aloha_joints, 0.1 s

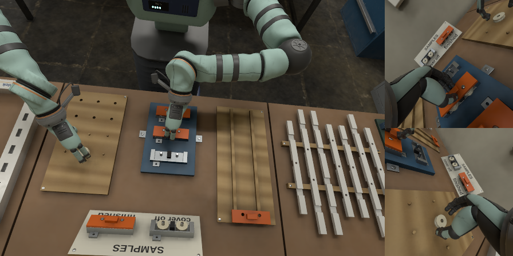R joints 113 68 -115 95 108 -29 20, 603 -208 40, 0 0 -100, 83 56 0, 41, tips 12 13 105, 20 67 106, 5 66 106. L joints 95 46 -78 112 81 -95 117, 526 41 45, 0 -1 -100, -100 5 0, 10, tips 13 -27 103, 20 -50 104, 5 -49 104. Torso joints 177. Camera 816 52 677, -44 8 -90, -5 99 11
[1.653, 0.809, -1.358, 1.947, 1.413, -1.667, 2.039, 0.12, 0.013, -0.027, 0.103, 0.020, -0.050, 0.104, 0.005, -0.049, 0.104, 1.976, 1.186, -2.013, 1.662, 1.893, -0.506, 0.344, 0.51, 0.012, 0.013, 0.105, 0.020, 0.067, 0.106, 0.005, 0.066, 0.106, 0.177]

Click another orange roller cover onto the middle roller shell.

[1.640, 0.802, -1.367, 1.943, 1.393, -1.662, 2.043, 0.00, 0.013, -0.039, 0.100, 0.019, -0.046, 0.103, 0.005, -0.043, 0.102, 1.972, 1.181, -2.008, 1.652, 1.901, -0.508, 0.336, 0.50, 0.012, 0.015, 0.105, 0.020, 0.065, 0.106, 0.005, 0.065, 0.105, 0.176]
